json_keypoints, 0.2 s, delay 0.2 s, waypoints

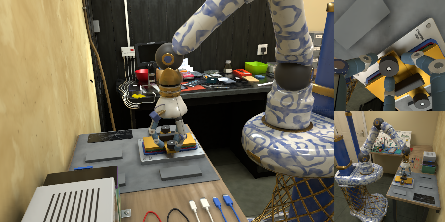R 464 -51 57, 0 0 -100, 15 -99 0, 42, tips 0 -29 147, 25 15 147, -25 15 146. Base. Camera 748 570 418, -37 -86 -36, -91 41 -3
{"arm": {"points": [464.0, -51.4, 176.9, 459.5, -20.3, 57.0, 468.6, -81.6, 56.8], "thumb": [0.0, -28.7, 146.8], "index": [25.2, 14.6, 146.8], "middle": [-25.1, 15.0, 146.5]}, "base": [0.0, 0.0, 0.000]}

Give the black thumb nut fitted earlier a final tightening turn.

{"arm": {"points": [460.3, -63.3, 207.4, 448.6, -32.0, 87.5, 472.2, -93.5, 87.3], "thumb": [0.0, -30.7, 146.6], "index": [26.7, 15.6, 146.8], "middle": [-27.1, 15.0, 146.5]}, "base": [0.1, 0.1, 0.000]}
